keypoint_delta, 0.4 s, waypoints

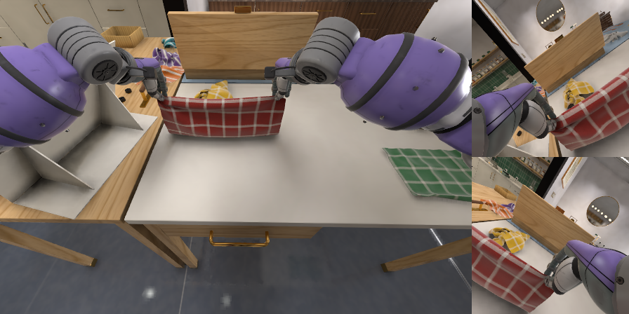R 116 275 452, -2 97 25, -5 -25 97, 0, tips 16 44 122, 22 57 125, 4 54 124, -12 52 122. L -205 276 451, 1 97 24, -5 24 -97, 0, tips 15 -43 122, 21 -56 125, 4 -55 123, -12 -52 122. Base. Head 0 50. Camera 1249, 0 77 64, 100 0 0

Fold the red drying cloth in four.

R500534469501502489501504489t501509496i499491497m500498499r500500500 L500534469500503485501503494t502491496i500508497m500501500r500500500 E501499
